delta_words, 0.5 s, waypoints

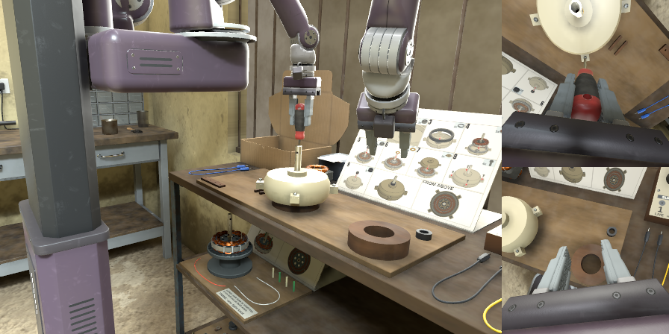R 268 132 703, 31 76 57, 89 -2 -46, 46. L 142 125 1052, 0 100 0, -89 0 45, 32. Base. Camera 352, 0 24 97, 100 -1 0

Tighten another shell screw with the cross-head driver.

R right 0 tipaway 0 L left 1 down 4 away 3 cw 68 close 9 B501501500
